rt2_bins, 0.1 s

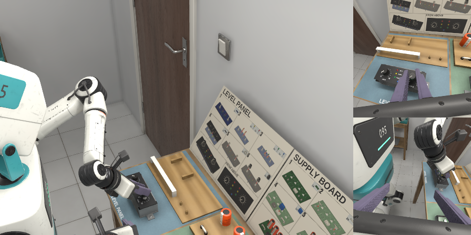R 264 -127 179, -4 79 -61, 100 5 0, 128. L 434 70 91, 61 28 -74, 43 -90 0, 19. Camera 242 -866 1056, 26 77 -58, 94 -33 -2

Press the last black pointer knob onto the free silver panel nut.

0 128 128 128 128 128 128 0 128 128 127 128 128 127 255
